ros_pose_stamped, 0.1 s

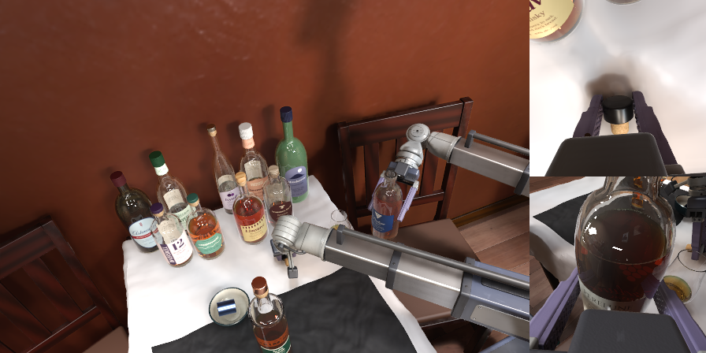R 544 280 133, -48 76 -45, 85 53 -1, 71. L 618 557 19, 37 -7 -93, -18 -98 0, 32. Camera 11 748 922, 71 -20 -67, -38 -92 -13
right_pose: {position: {x: 0.5436, y: 0.2799, z: 0.1330}, orientation: {x: -0.414, y: -0.744, z: -0.252, w: 0.461}}
right_gripper: {position: 0.0709}
left_pose: {position: {x: 0.6175, y: 0.5570, z: 0.0188}, orientation: {x: 0.978, y: -0.087, z: 0.191, w: 0.019}}
left_gripper: {position: 0.0320}

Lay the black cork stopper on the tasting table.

right_pose: {position: {x: 0.5437, y: 0.2794, z: 0.1341}, orientation: {x: -0.413, y: -0.744, z: -0.252, w: 0.461}}
right_gripper: {position: 0.0611}
left_pose: {position: {x: 0.6174, y: 0.5568, z: 0.0193}, orientation: {x: 0.977, y: -0.088, z: 0.191, w: 0.019}}
left_gripper: {position: 0.0503}
